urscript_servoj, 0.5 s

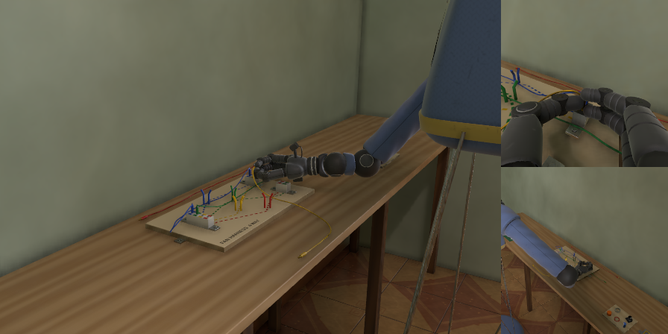R joints 34 56 -90 91 44 -5 145, 806 -346 69, 93 33 -13, 35 -93 11, 0, tips 0 -13 160, 15 3 159, -15 9 161. Torso joints 899. Base. Camera -66 1033 604, 52 -80 -31, -84 -54 0
servoj([0.6011, 0.9826, -1.5708, 1.5907, 0.7719, -0.0917, 2.5377])
rq_move(255)
set_thumb([0.000, -0.013, 0.160])
set_index([0.015, 0.003, 0.159])
set_middle([-0.015, 0.009, 0.161])
set_torso([0.899])
set_base([0.000, 0.000, 0.0000])

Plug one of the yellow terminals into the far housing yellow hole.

servoj([0.5925, 0.9726, -1.5697, 1.5692, 0.7733, -0.0837, 2.5405])
set_thumb([0.000, 0.003, 0.149])
set_index([0.015, -0.006, 0.153])
set_middle([-0.015, -0.005, 0.153])
set_base([0.000, 0.000, -0.0003])
